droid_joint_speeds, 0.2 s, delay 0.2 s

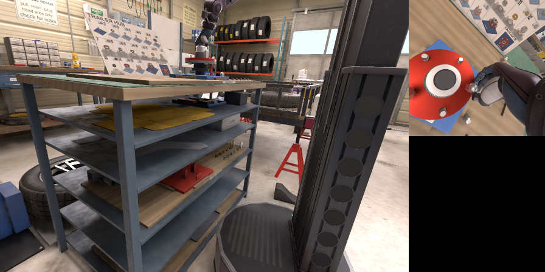R joints 74 51 -115 99 54 -53 82, 441 -230 978, -36 9 -93, 89 -26 -37, 14, tips 9 31 102, 17 68 105, 5 48 102, -8 34 53, -17 33 48. Torso joints 893. Base. Camera 132 707 891, 28 -91 -30, -95 -31 5

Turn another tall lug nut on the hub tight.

[-0.10, -0.11, 0.19, -0.09, 0.31, -0.56, 1.80, 1.00, -0.001, 0.013, 0.000, 0.002, -0.015, 0.002, 0.001, -0.005, 0.001, 0.000, 0.000, -0.005, -0.002, 0.000, -0.005, -0.003, 0.000, 0.000, 0.00]
